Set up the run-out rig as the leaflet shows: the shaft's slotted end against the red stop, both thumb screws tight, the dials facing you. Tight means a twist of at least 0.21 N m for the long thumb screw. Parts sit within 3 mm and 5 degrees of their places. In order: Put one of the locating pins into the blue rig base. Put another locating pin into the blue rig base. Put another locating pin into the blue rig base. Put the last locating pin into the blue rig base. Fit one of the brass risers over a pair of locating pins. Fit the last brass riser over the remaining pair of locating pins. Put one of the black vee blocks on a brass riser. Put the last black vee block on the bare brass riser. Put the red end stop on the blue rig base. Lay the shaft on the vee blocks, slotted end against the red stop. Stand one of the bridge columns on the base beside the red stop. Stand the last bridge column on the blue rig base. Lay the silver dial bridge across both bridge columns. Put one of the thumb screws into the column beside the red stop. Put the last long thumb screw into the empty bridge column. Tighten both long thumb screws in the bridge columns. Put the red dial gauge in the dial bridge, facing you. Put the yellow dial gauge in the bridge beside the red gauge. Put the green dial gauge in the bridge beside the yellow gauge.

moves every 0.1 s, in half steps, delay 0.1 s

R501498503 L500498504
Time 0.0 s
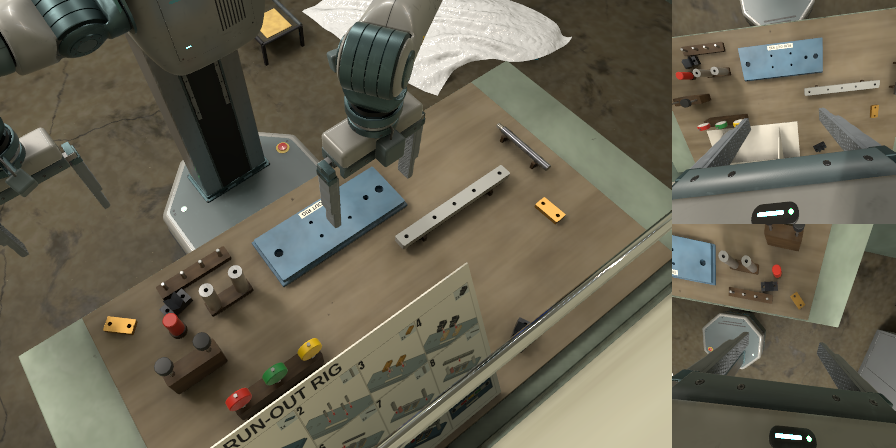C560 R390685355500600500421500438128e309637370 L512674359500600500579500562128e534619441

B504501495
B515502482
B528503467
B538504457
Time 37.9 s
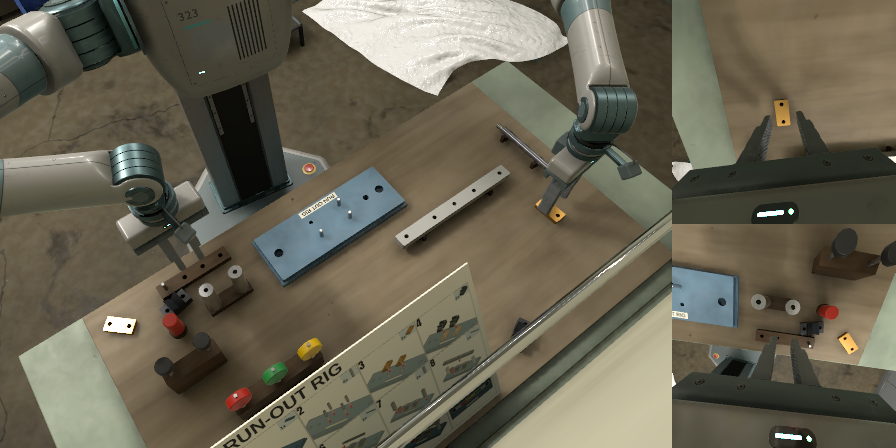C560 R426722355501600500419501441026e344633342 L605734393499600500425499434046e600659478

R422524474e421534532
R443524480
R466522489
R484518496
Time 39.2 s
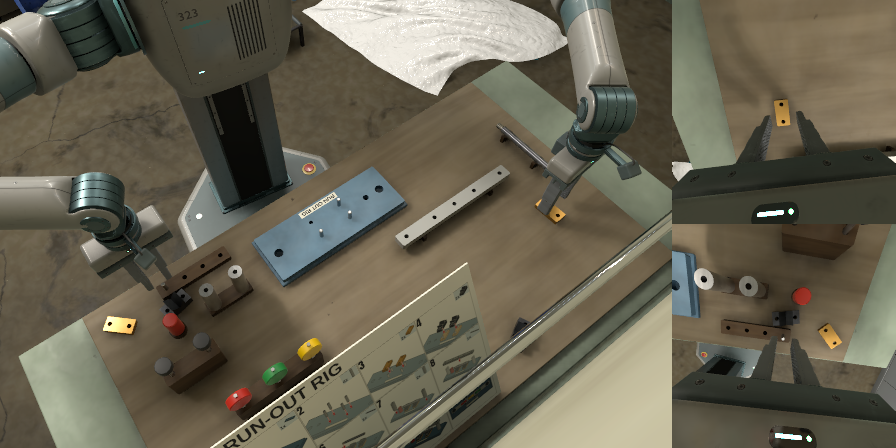C560 R414730351500600500419500441026e332641347 L605734393500600500425500434046e600659478

R501536503
R499534502
R499526502
R497518501
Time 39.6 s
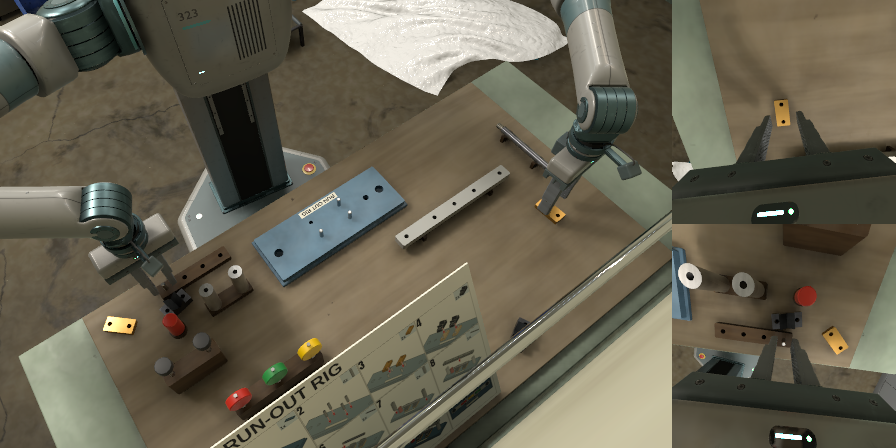C560 R415737351500600500419500441026e333644346 L605734393500600500425500434046e600659478

R499510502
hold
hold
hold
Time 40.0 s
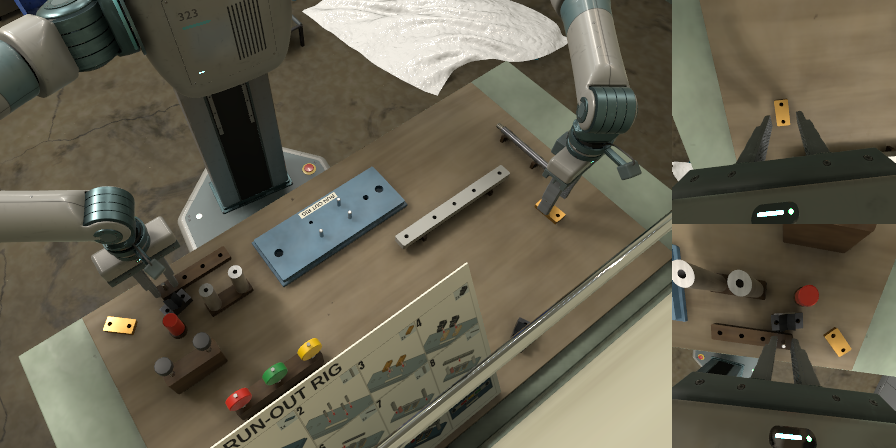C560 R415738351500600500419500441026e334645345 L605734393500600500425500434046e600659478

R497498501500500500474
hold
hold
R499498502
hold
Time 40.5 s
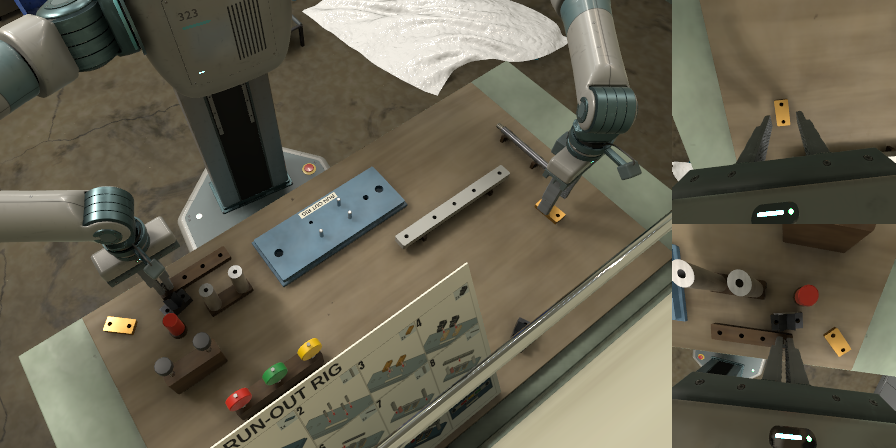C560 R414738351500600500419500441007e334645345 L605734393500600500425500434046e600659478

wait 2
R499488502e500488500
R499474502
R499460502
R501450503
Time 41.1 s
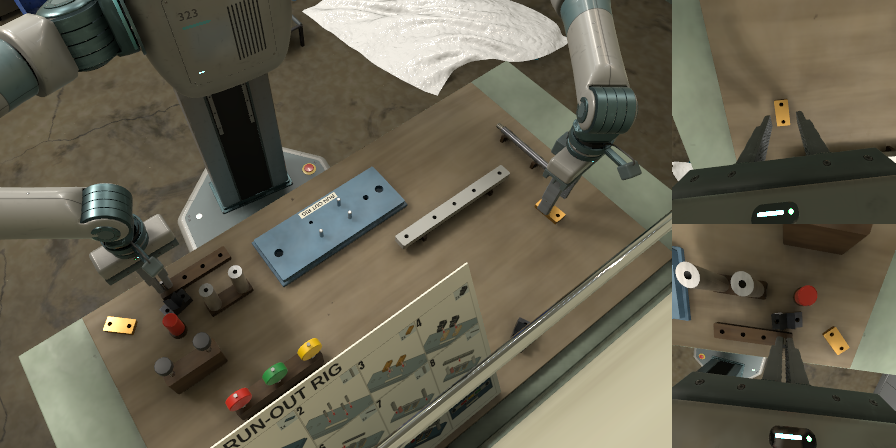C560 R415734351500600500419500441007e333642346 L605734393500600500425500434046e600659478

R510450506
R525454514
R552468526e564466473
R577482540e597466460
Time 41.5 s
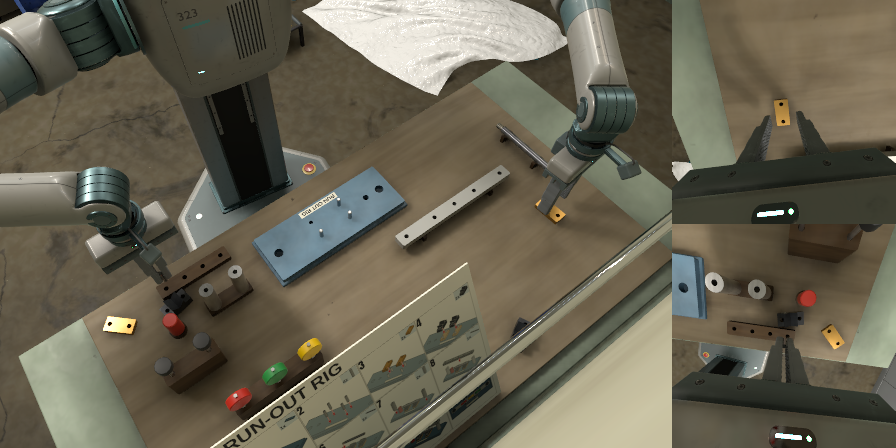C560 R419726353500600500419500441007e337638345 L605734393500600500425500434046e600659478

R597492550e625468454
R605498555e637478456
R607498556e640482464
R607500556e637484471
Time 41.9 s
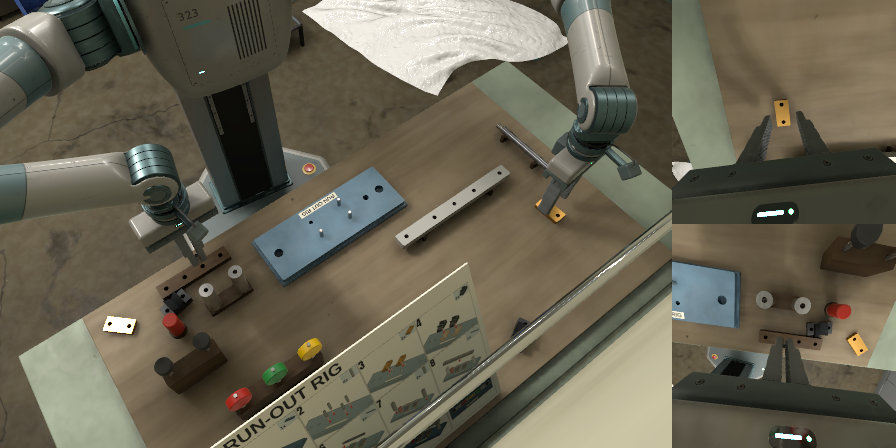C560 R438726362499600500419499441007e362632337 L605734393500600500425500434046e600659478

R605500555
R605500555
R607500556
R607500556e635496505
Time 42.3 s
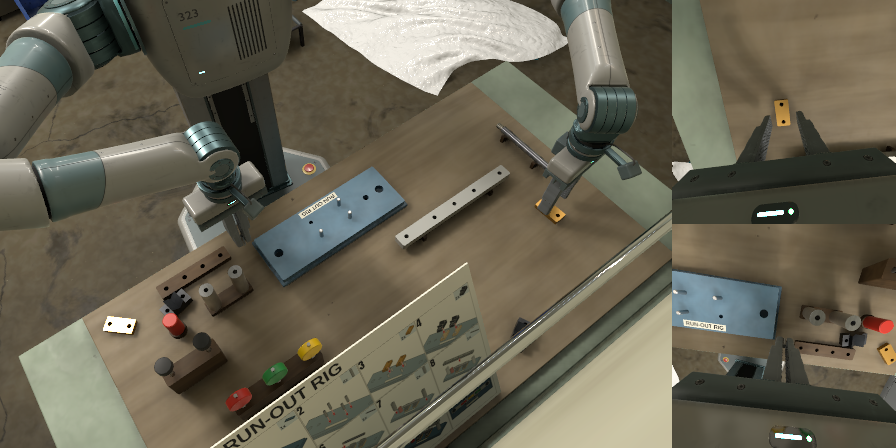C560 R457726372499600500419499441007e388630334 L605734393500600500425500434046e600659478

R605498555e630494513
R601498554e623496519
R591500548
R575504539
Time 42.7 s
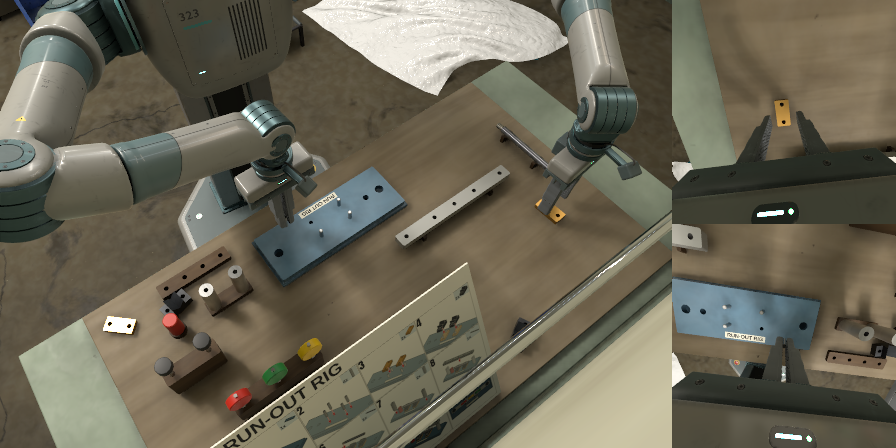C560 R477726382499600500419499441007e411629337 L605734393500600500425500434046e600659478

R549514527
R526524516
R510526508
R501522503
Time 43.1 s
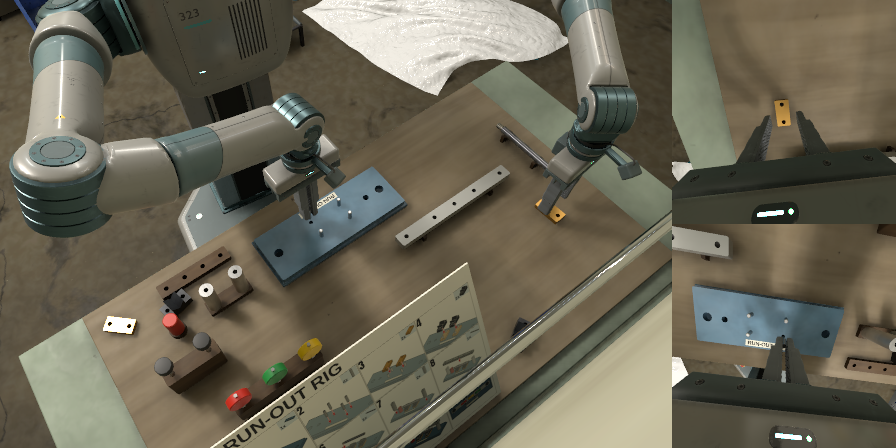C560 R484730386500600500419500441007e420632339 L605734393500600500425500434046e600659478

R500512500
hold
R497500501
hold
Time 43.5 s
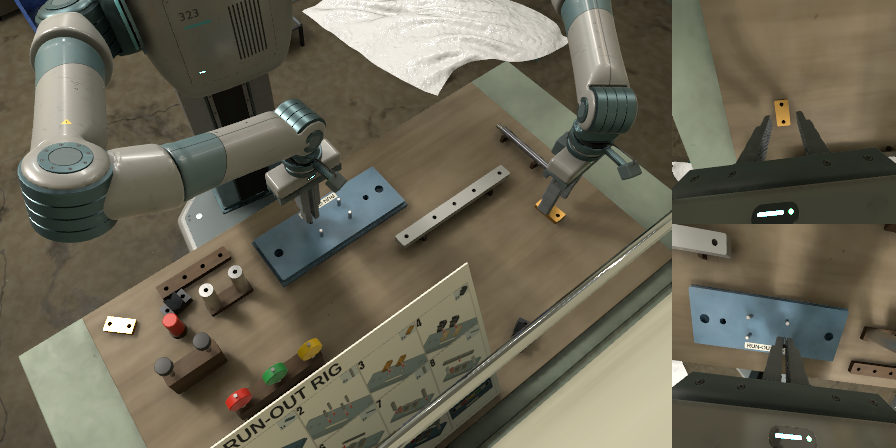C560 R484732386500600500419500441007e420634338 L605734393500600500425500434046e600659478

hold
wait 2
R497500501
R497504501
R497508501
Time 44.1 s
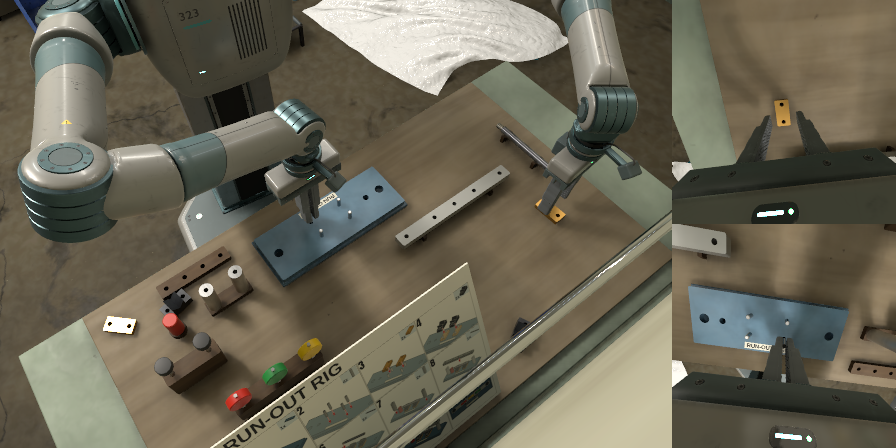C560 R484732386500600500419500441007e420634338 L605734393500600500425500434046e600659478

R497508501
R497510501
R497510501
R497510501
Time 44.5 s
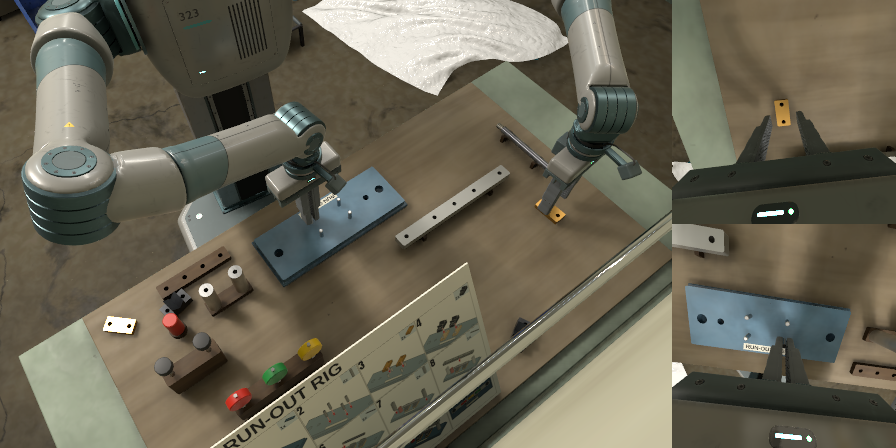C560 R484734386500600500419500441007e421635338 L605734393500600500425500434046e600659478

R497498501
hold
hold
hold
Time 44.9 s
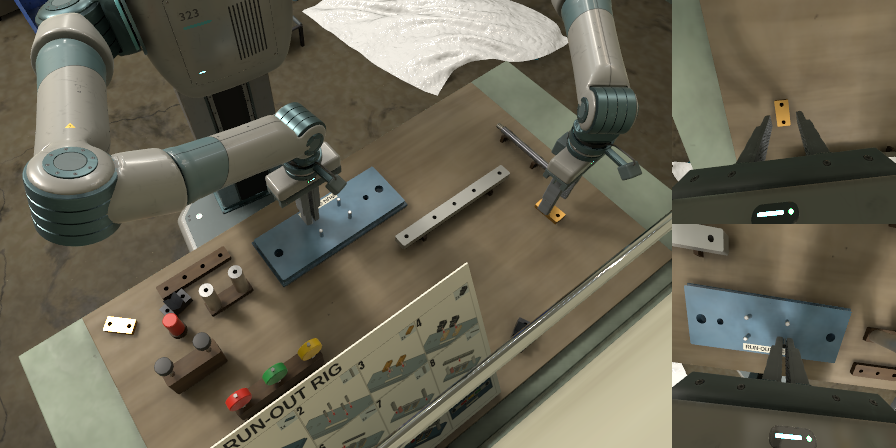C560 R484734386500600500419500441007e421635338 L605734393499600500425500434046e600659478

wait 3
R497502501
R497504501
R497506501
R497506501
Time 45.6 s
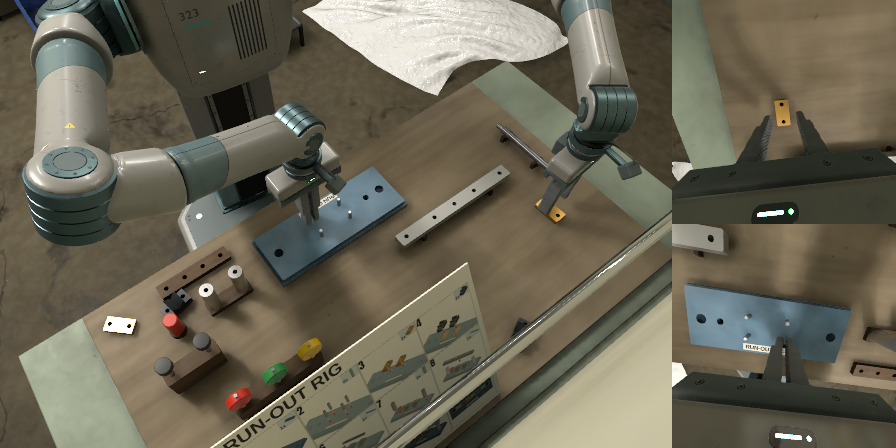C560 R484734386500600500419500441007e421636338 L605734393500600500425500434046e600659478

hold
R497502501
R497504501
R498506499
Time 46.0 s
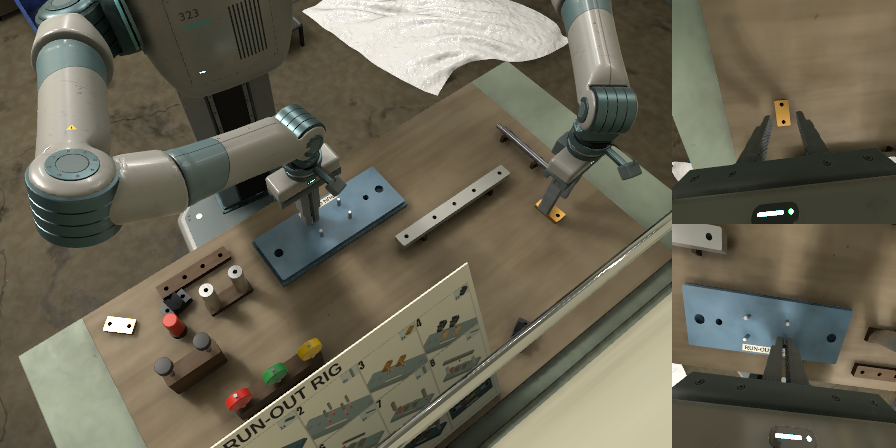C560 R484735386500600500419500441007e421636338 L605734393500600500425500434046e600659478

R498506499
R497506501
R497506501
R497506501
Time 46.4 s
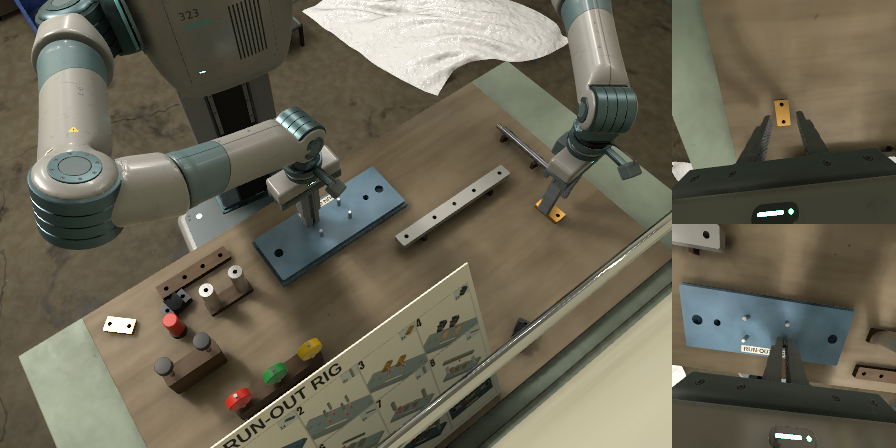C560 R484736386500600500419500441007e421637338 L605734393500600500425500434046e600659478

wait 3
R497504501
R496504500
hold
R499504504
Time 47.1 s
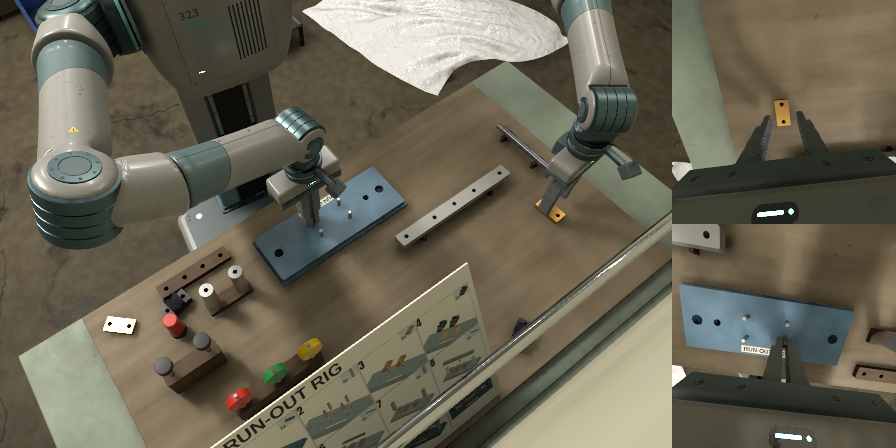C560 R484736386500600500419500441007e421637338 L605734393499600500425499434046e600659478

hold
R499504502
R498504499
hold
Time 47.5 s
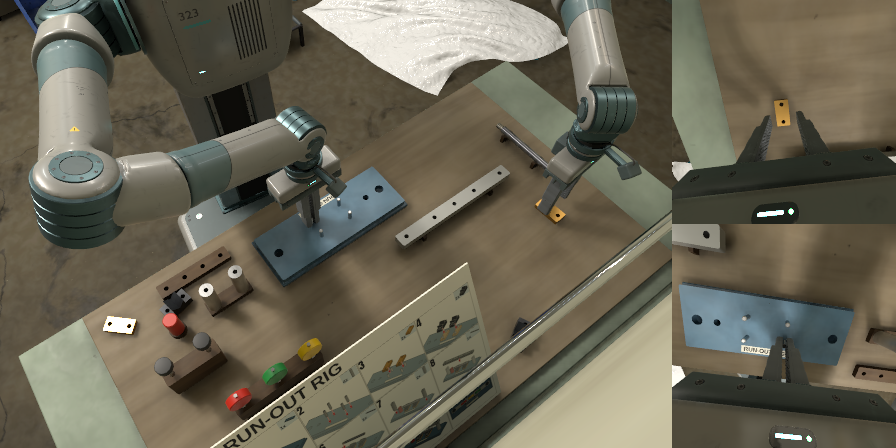C560 R484736386500600500419500441007e421637338 L605734393500600500425500434046e600659478

hold
R499504497
R494504498
hold
hold
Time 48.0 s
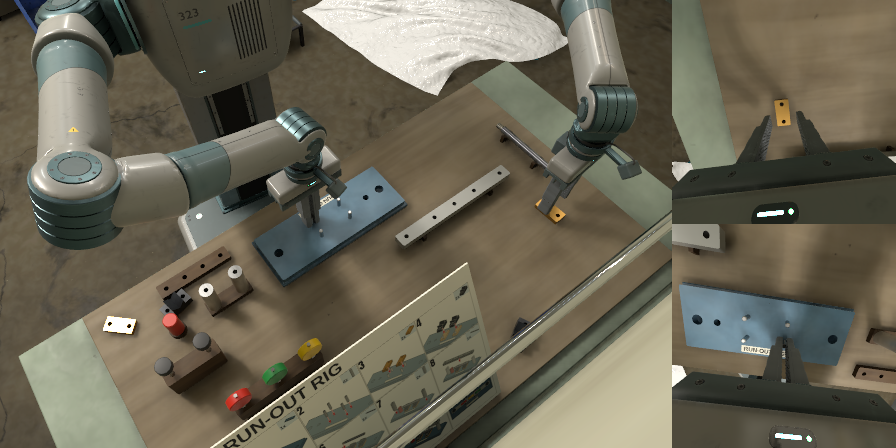C560 R484736386500600501419500441007e420638338 L605734393500600500425499434046e600659478

R494504500
R493504502
hold
R492506503
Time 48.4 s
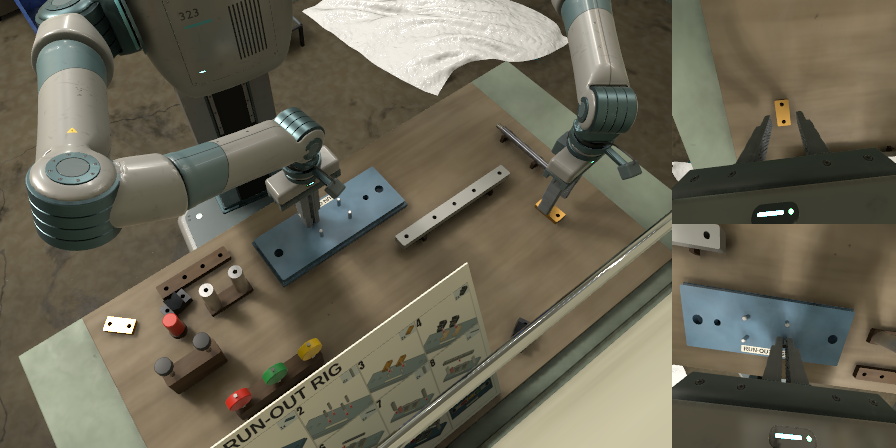C560 R484736386501600500419501441007e420638338 L605734393499600500425499434046e600659478

R494506504
R495504507
hold
R498506506
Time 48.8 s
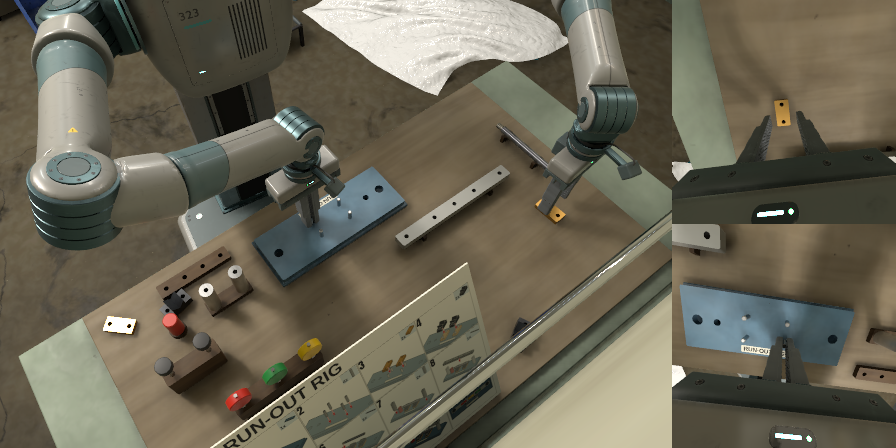C560 R484736386501600499419500441007e421637338 L605734393500600500425500434046e600659478

hold
R500504504
hold
R503504503
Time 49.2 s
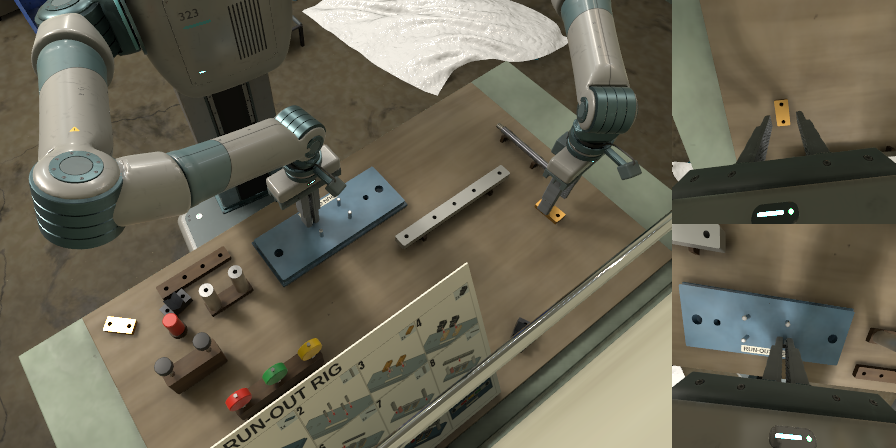C560 R484736386500600499419499441007e422637338 L605734393500600500425500434046e600659478

R504504501
R503504499
hold
R503504497
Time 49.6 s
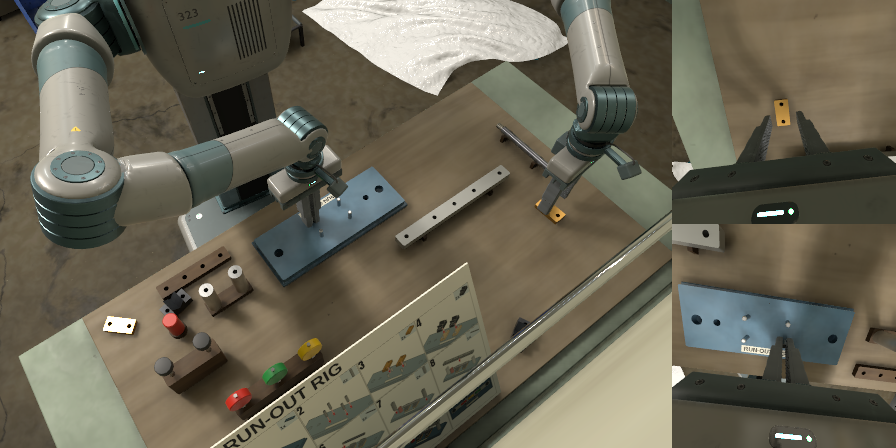C560 R484736386499600500419499441007e422638338 L605734393500600500425500434046e600659478

R504504495
R502504494
R498504495
R498504495
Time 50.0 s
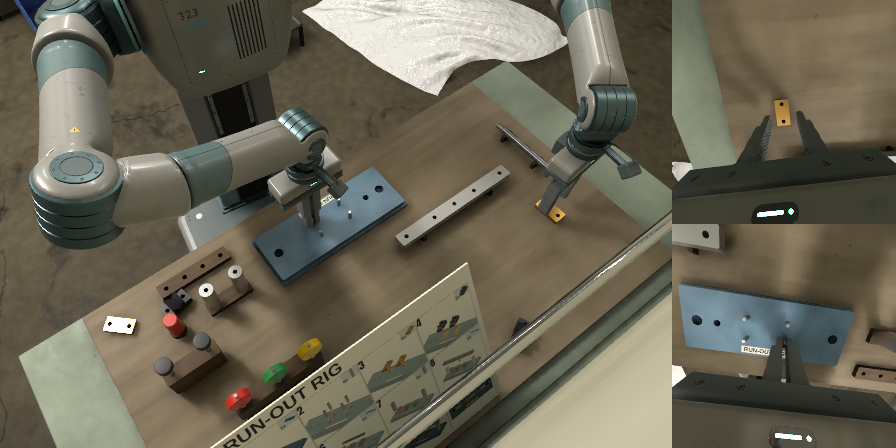C560 R484736386499600501419500441007e421638338 L605734393500600500425499434046e600659478

R498504493
R496504494
R494504493
R491504495
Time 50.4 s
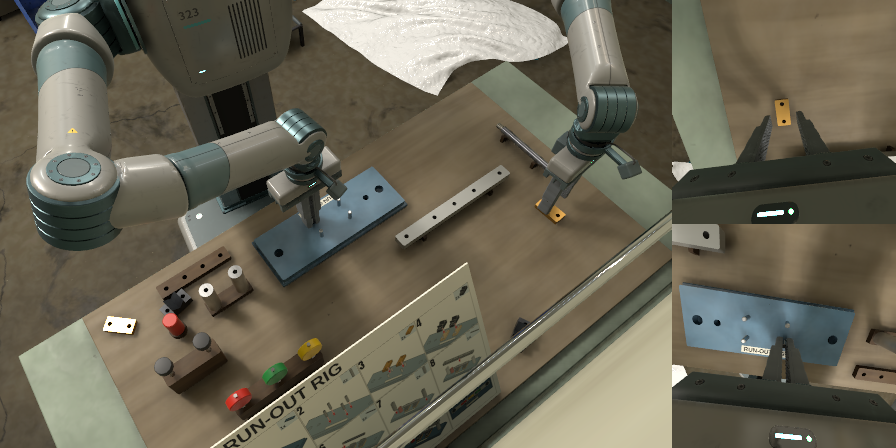C560 R484736386500600501419501441007e420638337 L605734393500600500425499434046e600659478

R491504496
R491506496
R490506498
R487506499
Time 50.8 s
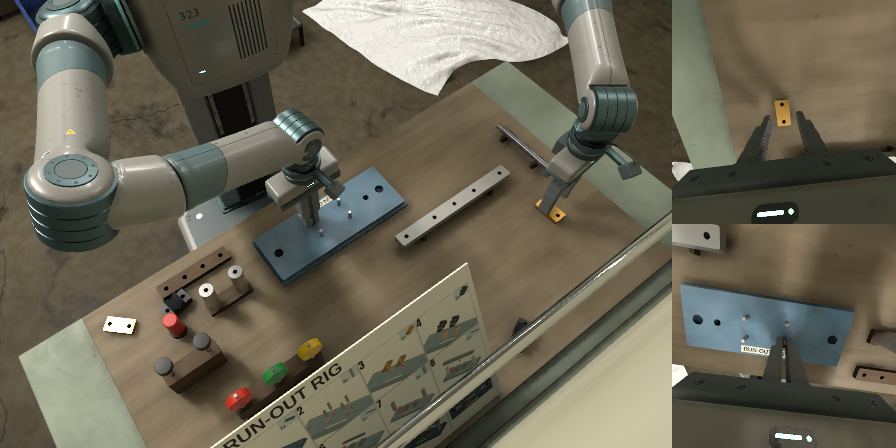C560 R484736385501600501419501441007e419638337 L605734393499600500425499434046e600659478

R489504502
R488506504
R487506506
R486506508
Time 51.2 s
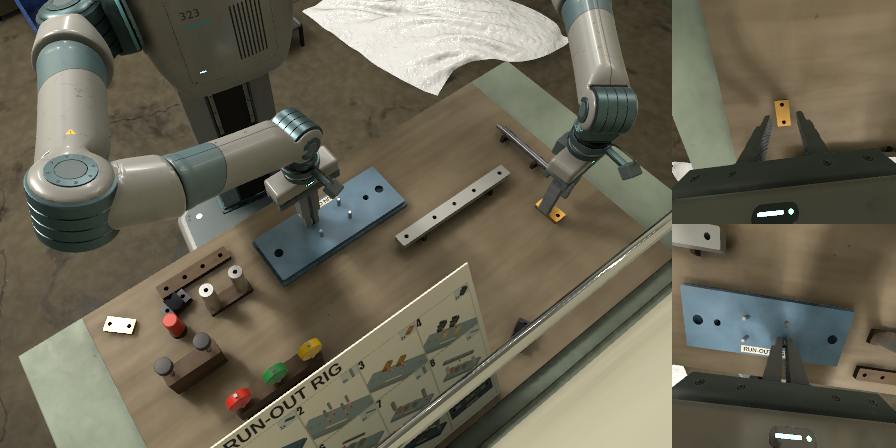C560 R484736386502600500419501441007e420638337 L605734393499600500425499434046e600659478

R488506508
R493506508
hold
R495506509
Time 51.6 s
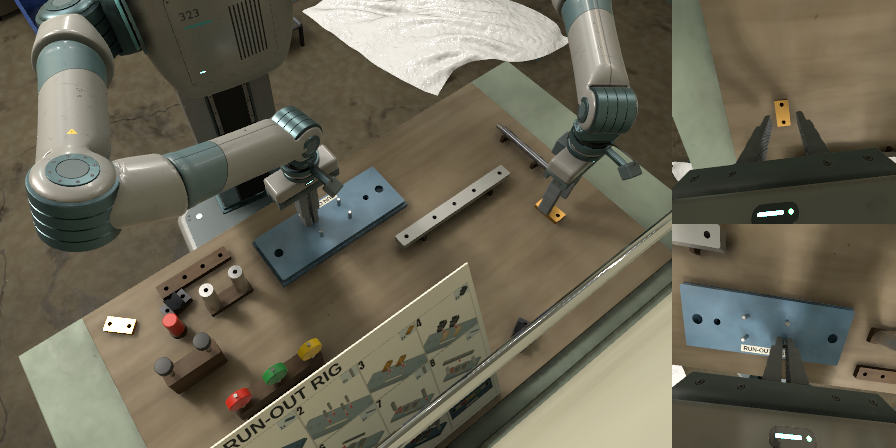C560 R483736386501600499419500441007e421638338 L605734393500600500425500434046e600659478

R496504511
R498506510
R499506508
R501504509
